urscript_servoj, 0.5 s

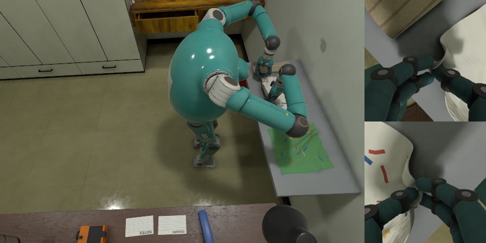R joints 72 41 -66 116 -105 94 51, 354 -71 878, -1 -1 -100, -81 -58 1, 0, tips 0 -16 144, 12 -3 144, -12 -3 145. L joints 74 57 -72 125 -101 85 49, 340 138 879, -1 -1 -100, 82 -58 0, 0, tips 0 16 144, 12 2 144, -12 4 144. Torso joints 482. Base. Camera -124 -782 1840, -3 53 -85, 100 -2 -5
servoj([1.2568, 0.7191, -1.1495, 2.0262, -1.8285, 1.6492, 0.8883]) # right
rq_move(255) # right
set_thumb([0.000, -0.016, 0.144]) # right
set_index([0.012, -0.003, 0.144]) # right
set_middle([-0.012, -0.003, 0.145]) # right
servoj([1.2934, 0.9865, -1.2598, 2.1880, -1.7712, 1.4782, 0.8550]) # left
rq_move(255) # left
set_thumb([0.000, 0.016, 0.144]) # left
set_index([0.012, 0.002, 0.144]) # left
set_middle([-0.012, 0.004, 0.144]) # left
set_torso([0.482])
set_base([0.000, 0.000, 0.0000])

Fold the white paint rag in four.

servoj([1.2999, 0.6966, -1.1000, 1.9258, -1.7833, 1.6864, 1.0401]) # right
set_thumb([0.000, 0.001, 0.136]) # right
set_index([0.012, -0.012, 0.138]) # right
set_middle([-0.012, -0.016, 0.137]) # right
servoj([1.3322, 0.9856, -1.2081, 2.1079, -1.7045, 1.5126, 1.0043]) # left
set_thumb([0.000, 0.001, 0.136]) # left
set_index([0.012, 0.012, 0.138]) # left
set_middle([-0.012, 0.015, 0.138]) # left
